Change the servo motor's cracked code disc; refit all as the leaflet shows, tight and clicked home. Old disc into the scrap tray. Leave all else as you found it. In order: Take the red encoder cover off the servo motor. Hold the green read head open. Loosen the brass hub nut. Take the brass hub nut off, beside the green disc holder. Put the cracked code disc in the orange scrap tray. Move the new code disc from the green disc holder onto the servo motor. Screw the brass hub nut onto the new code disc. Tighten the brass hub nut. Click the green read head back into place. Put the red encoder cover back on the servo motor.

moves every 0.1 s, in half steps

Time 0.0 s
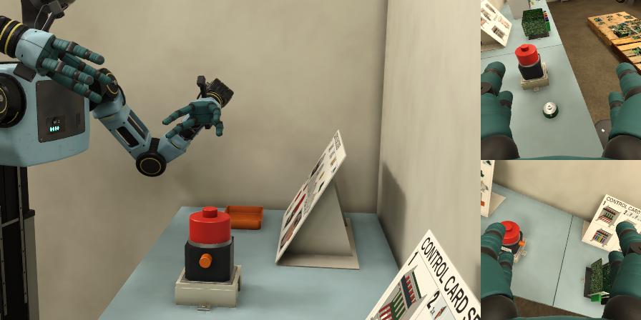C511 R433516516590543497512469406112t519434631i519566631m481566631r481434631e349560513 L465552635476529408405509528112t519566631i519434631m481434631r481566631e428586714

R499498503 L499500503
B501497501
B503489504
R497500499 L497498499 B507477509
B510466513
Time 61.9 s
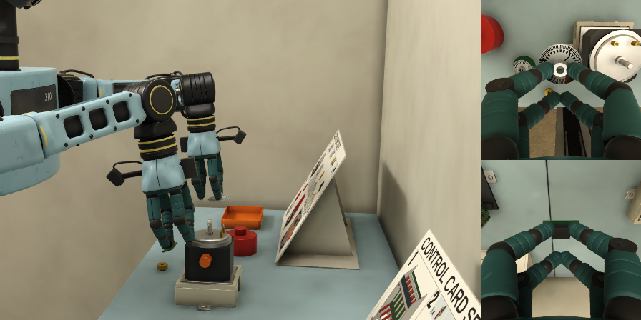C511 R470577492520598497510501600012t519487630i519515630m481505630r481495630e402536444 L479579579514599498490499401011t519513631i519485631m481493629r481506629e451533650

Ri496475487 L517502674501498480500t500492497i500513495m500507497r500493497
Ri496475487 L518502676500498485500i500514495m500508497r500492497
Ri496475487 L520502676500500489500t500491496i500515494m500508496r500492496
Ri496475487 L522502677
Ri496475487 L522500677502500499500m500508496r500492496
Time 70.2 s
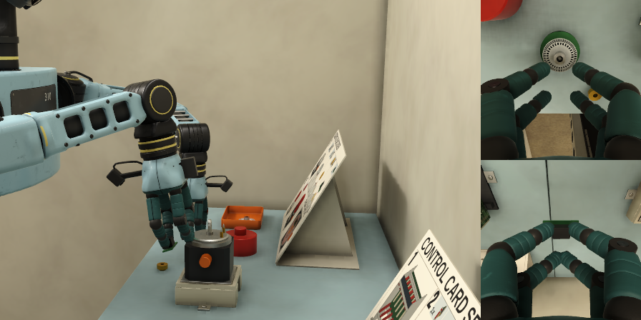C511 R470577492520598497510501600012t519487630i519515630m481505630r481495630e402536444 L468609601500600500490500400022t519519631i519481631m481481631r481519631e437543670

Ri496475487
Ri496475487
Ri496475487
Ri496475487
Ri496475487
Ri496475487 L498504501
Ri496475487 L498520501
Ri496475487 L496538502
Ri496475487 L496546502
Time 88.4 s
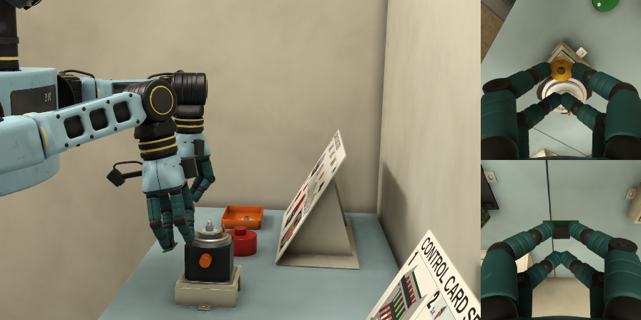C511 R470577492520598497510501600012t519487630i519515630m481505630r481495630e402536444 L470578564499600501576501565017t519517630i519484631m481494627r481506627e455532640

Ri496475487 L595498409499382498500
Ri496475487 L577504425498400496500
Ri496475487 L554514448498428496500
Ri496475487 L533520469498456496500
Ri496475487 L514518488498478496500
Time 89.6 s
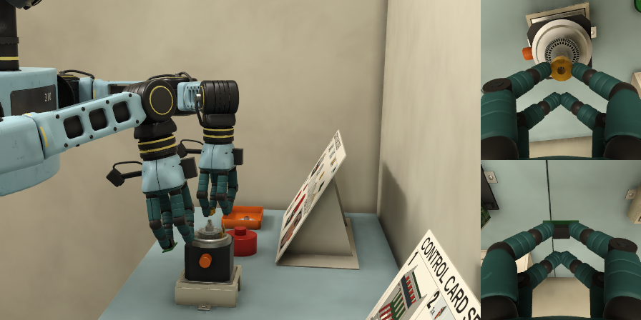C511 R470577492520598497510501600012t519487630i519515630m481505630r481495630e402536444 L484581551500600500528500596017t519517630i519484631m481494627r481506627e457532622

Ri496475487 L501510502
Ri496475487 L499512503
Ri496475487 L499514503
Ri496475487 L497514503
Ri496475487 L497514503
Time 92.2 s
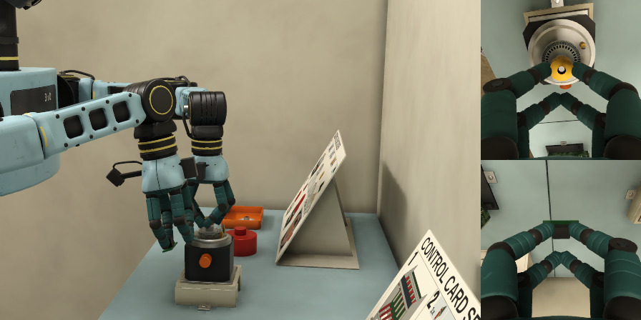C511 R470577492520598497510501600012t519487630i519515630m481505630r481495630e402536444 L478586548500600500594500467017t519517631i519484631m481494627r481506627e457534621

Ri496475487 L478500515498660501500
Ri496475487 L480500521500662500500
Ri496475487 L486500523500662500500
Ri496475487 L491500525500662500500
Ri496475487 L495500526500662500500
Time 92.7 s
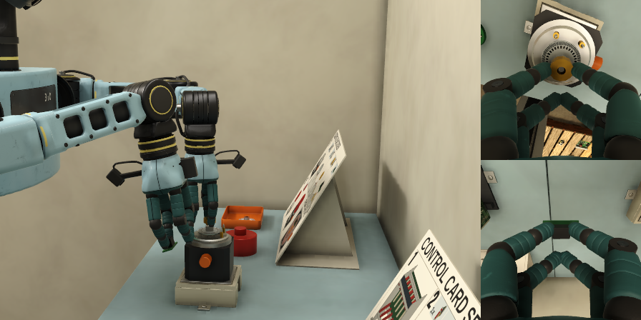C511 R470577492520598497510501600012t519487630i519515630m481505630r481495630e402536444 L475586552500600500512500401017t519517631i519484631m481494627r481506627e457534625

Ri496475487 L502500525500662500500
Ri496475487 L508500525500662500500
Ri496475487 L512500523500662500500
Ri496475487 L516500519500662500500
Ri496475487 L521500513500662500500
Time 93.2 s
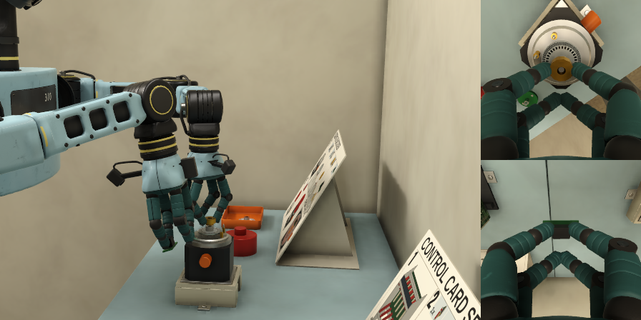C511 R470577492520598497510501600012t519487630i519515630m481505630r481495630e402536444 L477586556500600500416500446017t519517631i519484631m481494627r481506627e456534630

Ri496475487 L523500508500662500500
Ri496475487 L523500504500662500500
Ri496475487 L523500497500660500500
Ri496475487 L521500494500652500500
Ri496475487 L516500491502630499500
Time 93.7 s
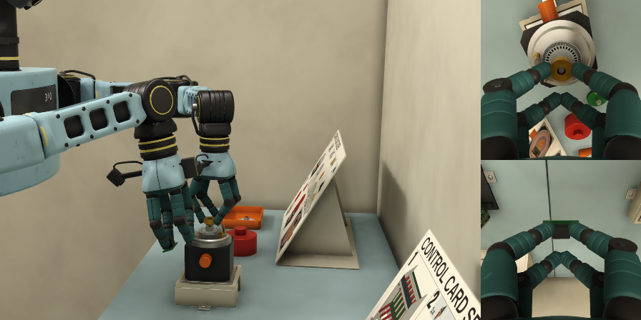C511 R470577492520598497510501600012t519487630i519515630m481505630r481495630e402536444 L482586556500600499413500550017t519517631i519484631m481494627r481506627e457534629

Ri496475487 L508500493502586499500
Ri496475487 L503500497
Ri496475487
Ri496475487
Ri496475487
Ri496475487 Lt500488496i501521490m500510495r500490495
Ri496475487 L496500502500496500500t500495499i500509497m500504498r500496498
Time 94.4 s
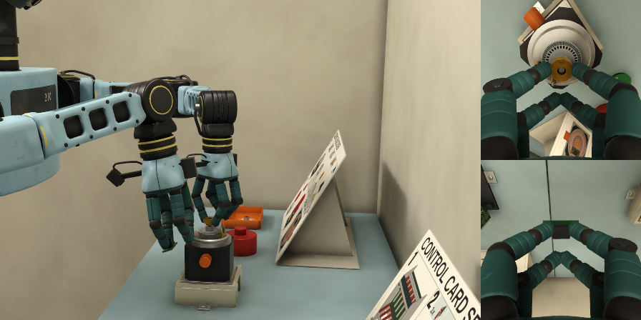C511 R470577492520598497510501600012t519487630i519515630m481505630r481495630e402536444 L483586555500600500431500572017t519517631i519484631m481494627r481506627e457534627

Ri496475487 L494500502500488500500t500501500i500499500m500499500r500501500
Ri496475487 L491500506500456500500t500503500i500497500m500497500r500503500
Ri496475487 L486500508500416500500t500504500i500495500m500495500r500505500
Ri496475487 L480500510500380500500t500506500i500494500m500489502r500511502
Ri496475487 L475500508499358498500t500506500m500488503r500512503
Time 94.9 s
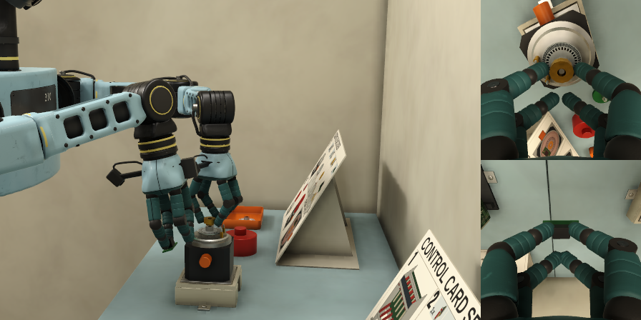C511 R470577492520598497510501600012t519487630i519515630m481505630r481495630e402536444 L482587556500600500409500542026t519522631i519479631m481489628r481511628e457534628

Ri496475488 L474500504499348498500t500502500i500497500m500489503r500511503
Ri496475488 L474498500500342500500i500499500m500492502r500508502
Ri496475487 L476498495500340500500
Ri496475487 L477498490500340500500t500499500
Ri496475487 L479500487500340500500m500498500r500502500
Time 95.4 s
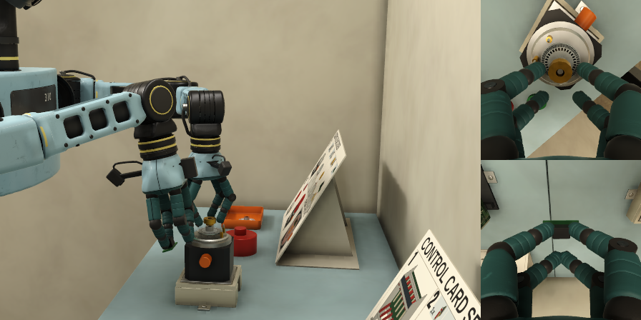C511 R470577492520598497510501600012t519487630i519515631m481505630r481495630e402536444 L477587556500600500420500440031t519524631i519476631m481478631r481522631e457534629

Ri496475487 L484500483500340500500
Ri496475487 L490500480500340500500e502496478
Ri496475487 L495500478500340500500
Ri496475487 L500500478499340498500
Ri496475487 L504500479499340498500
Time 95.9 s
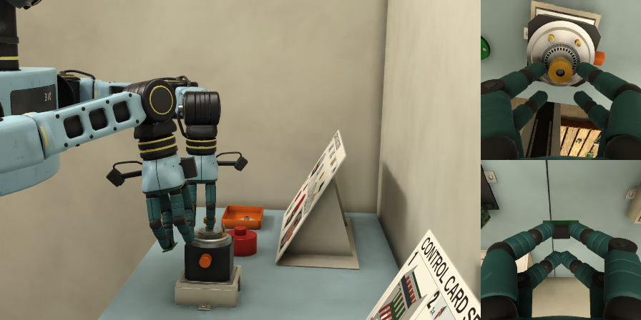C511 R470577492520598497510501600012t519487630i519515631m481505630r481495630e402536444 L475587551500600500518501402031t519524631i519476631m481477631r481523631e457534625

Ri496475487 L510498481499340498500
Ri496475487 L513498484500340500500
Ri496475487 L517498489500340500500
Ri496475487 L520500492500340500500
Ri496475487 L523500497499340498500
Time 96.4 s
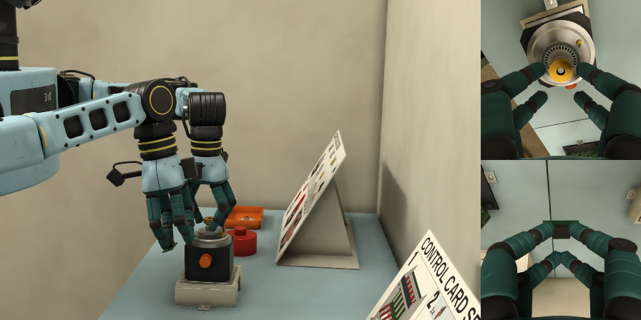C511 R470577492520598497510501600012t519487630i519515631m481505630r481495630e402536444 L479587548500600500596501472031t519524631i519476631m481476631r481524631e457534621

Ri496475487 L523500504499340498500
Ri496475487 L522498511499340498500
Ri496475487 L519498514500340500500
Ri496475487 L516498517500346500500
Ri496475487 L512500519500356500500
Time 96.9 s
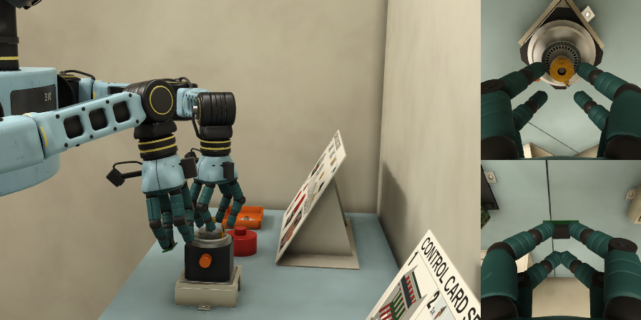C511 R470577492520598497510501600012t519487630i519515631m481505630r481495630e402536444 L483587549500600500568500573031t519524631i519476631m481476631r481524631e457535621

Ri496475487 L507500517500394500500
Ri496475487 L503500512500438500500
Ri496475487
Ri496475487
Ri496475487
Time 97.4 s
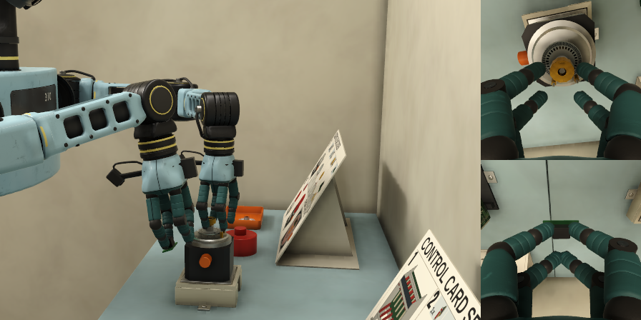C511 R470577492520598497510501600012t519487630i519515631m481505630r481495630e402536444 L484587551500600500528500596031t519524631i519476631m481476631r481524631e457535622

Ri496475487
Ri496475487 Lt500495500i500505500m500509500r500491500
Ri496475487 L497498503500502500500
Ri496475487 L496498502500504500500t500495500i500505500m500504500r500495500
Ri496475487 L496498502500506500500t500495500i500505500m500504500r500496500
Ri496475487 L498498501499506498500t500501500i500505500
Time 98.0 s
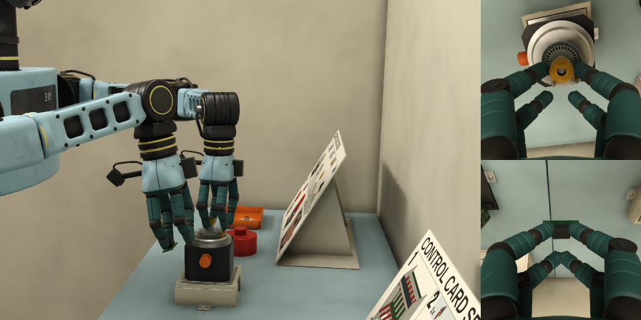C511 R470577492520598497510501600012t519487630i519515631m481505630r481495630e402536444 L484587551500600500529500596022t519520631i519481631m481483631r481517631e457535622

Ri496475487 L498498501499506498500t500498499i500502499
Ri496475487 L498500501500508500500t500492497i500511496m500509496r500490496
Ri496475487 L496500502500514500500t500486495i500518492m500517492r500483492
Ri496475487 L495500498500532500500t500484494i500522490m500520490r500480490
Ri496475487 L493498492500568500500m500514493r500486493
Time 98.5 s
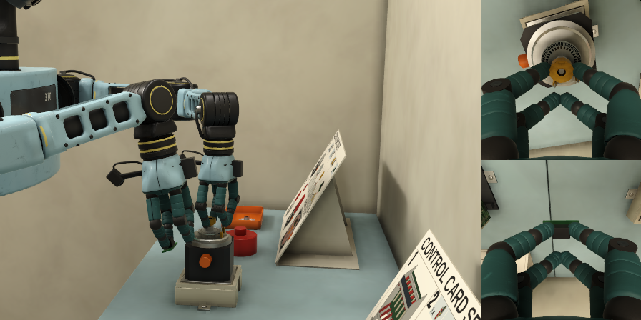C511 R470577492520598497510501600012t519487630i519515631m481505630r481495630e402536444 L484587550500600500537500593018t519518630i519483631m481494627r481506627e457535622

Ri496475487 L488498487500602500500t500485494i500522490
Ri496475487 L484498487500632500500
Ri496475487 L478498489500646500500
Ri496475487 L475498493500654500500
Ri496475487 L474498495500656500500
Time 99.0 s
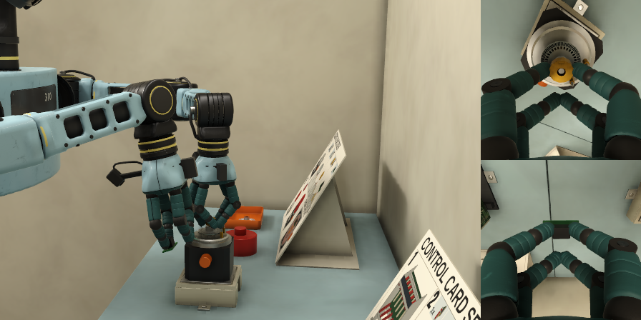C511 R470577492520598497510501600012t519487630i519515631m481505630r481495630e402536444 L482587548500600500590500543018t519517630i519483631m481494627r481505627e457535621

Ri496475487 L473498502500658500500
Ri496475487 L474498506500658500500
Ri496475487 L477498512500658500500
Ri496475487 L479498517501658502500
Ri496475487 L482498520501658502500
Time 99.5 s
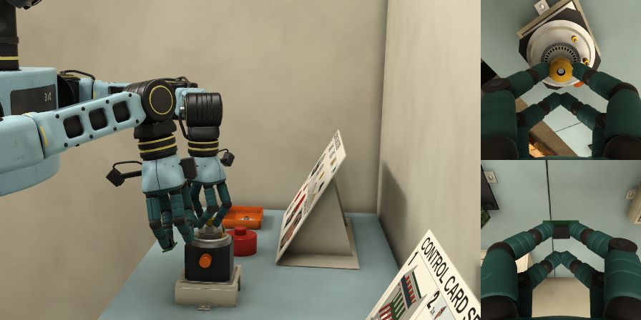C511 R470577492520598497510501600012t519487630i519515631m481505630r481495630e402536444 L477587549500600500573500432018t519517630i519483631m481494627r481505627e457534623

Ri496475487 L488498522500658500500
Ri496475487 L493498525500658500500
Ri496475487 L497498525500658500500
Ri496475487 L502498525500658500500
Ri496475487 L507498523500658500500
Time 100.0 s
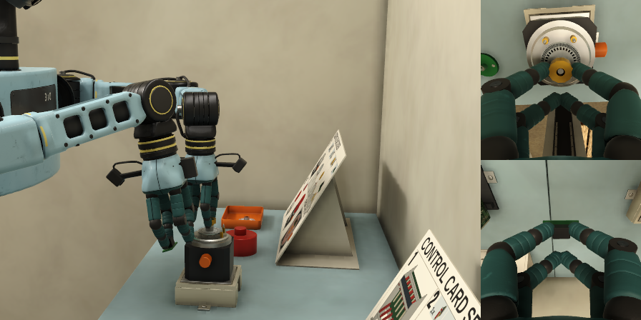C511 R470577492520598497510501600012t519487630i519515631m481505630r481495630e402536444 L475587553500600500473500404018t519517630i519483631m481494627r481505627e457534628

Ri496475487 L513498521500658500500
Ri496475487 L516498517500658500500
Ri496475487 L521498513500658500500
Ri496475487 L521498509500658500500
Ri496475487 L522498502500658500500
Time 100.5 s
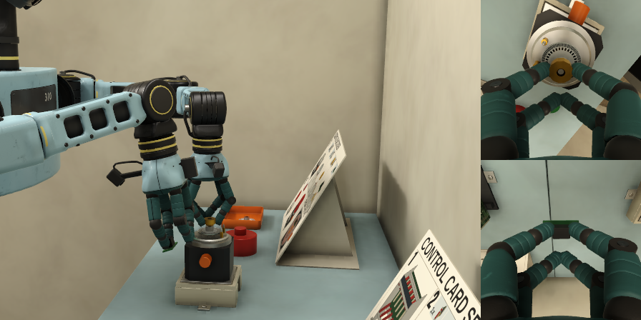C511 R470577492520598497510501600012t519487630i519515631m481505630r481495630e402536444 L478587557500600500405500469018t519517630i519483631m481494627r481505627e456534630

Ri496475487 L523498497500656500500
Ri496475487 L519498492500648500500
Ri496475487 L516498491500626500500
Ri496475487 L508498493500584500500
Ri496475487
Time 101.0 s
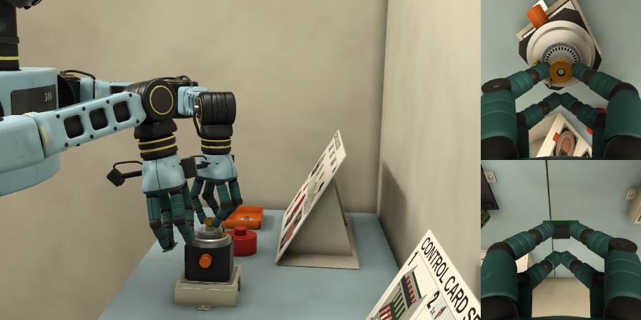C511 R470577492520598497510501600012t519487630i519515631m481505630r481495630e402536444 L483587556500600500426500567018t519517630i519483631m481494627r481505627e457534628

Ri496475487
Ri496475487
Ri496475487
Ri496475487 Lt500488496i500520491m500510495r500490495
Ri496475487 L496498502500494500500t500495498i500509497m500504498r500496498
Ri496475487 L496498502500486500500t500501500i500499500m500499500r500501500
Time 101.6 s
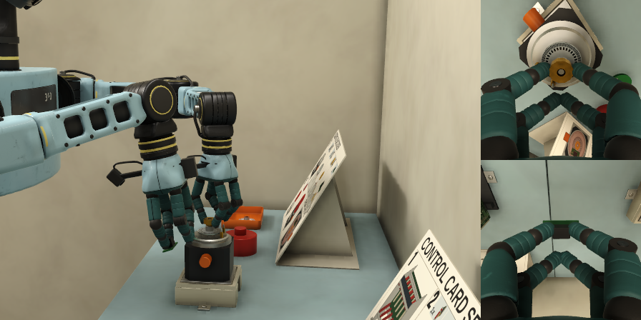C511 R470577492520598497510501600012t519487630i519515631m481505630r481495630e402536444 L483587555500600500430500572018t519517630i519483631m481494627r481506627e457534627

Ri496475487 L491498506500454500500t500503500i500497500m500497500r500503500
Ri496475487 L487498510500418500500t500504500i500495500m500495500r500505500
Ri496475487 L481498512500380500500t500506500i500494500m500489502r500511502
Ri496475487 L478500509500358500500t500504500i500496500m500488503r500512503
Ri496475487 L474500504500346500500t500501500m500489503r500511503
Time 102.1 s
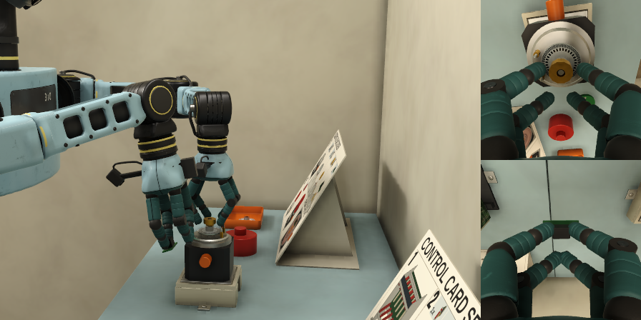C511 R470577492520598497510501600012t519487630i519515631m481505630r481495630e402536444 L480587556500600500401500513031t519524631i519477631m481483629r481517629e457534629

Ri496475487 L474500500500342500500m500492502r500508502
Ri496475487 L474498495500340500500
Ri496475487 L477498490500340500500t500500501m500497501r500503501
Ri496475487 L481498484500340500500
Ri496475487 L484500483500340500500
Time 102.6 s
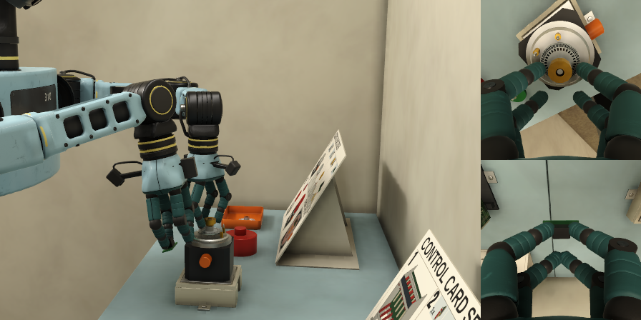C511 R470577492520598497510501600012t519487630i519515631m481505630r481495630e402536444 L476587555500600500444500417031t519523631i519476631m481477631r481523631e457535629

Ri496475487 L489500479499340498500r500501500e502498478
Ri496475487 L494500479499340498500e502492478
Ri496475487 L500498478500340500500e501494476
Ri496475487 L504498479500340500500
Ri496475487 L510498481500340500500
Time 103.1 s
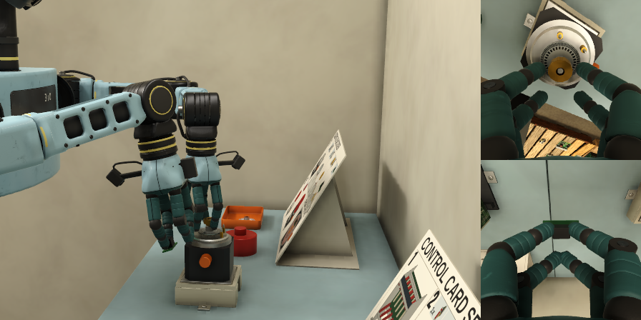C511 R470577492520598497510501600012t519487630i519515631m481505630r481495630e402536444 L476587550500600500549500413031t519523631i519476631m481477631r481523631e457534625

Ri496475487 L515498485500340500500
Ri496475487 L519498488500340500500
Ri496475487 L521500494500340500500
Ri496475487 L521500498499342498500
Ri496475487 L521500504499342498500
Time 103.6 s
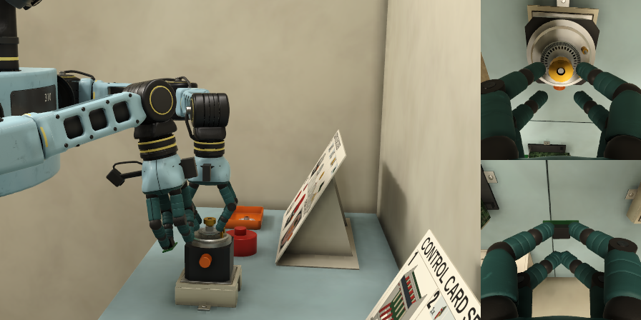C511 R470577492520598497510501600012t519487630i519515631m481505630r481495630e402536444 L480587547500600500600500505031t519523631i519476631m481477631r481524631e457534621

Ri496475487 L521498509499340498500
Ri496475487 L519498514500340500500
Ri496475487 L516498517500346500500
Ri496475487 L513498521500356500500
Ri496475487 L507500517500394500500
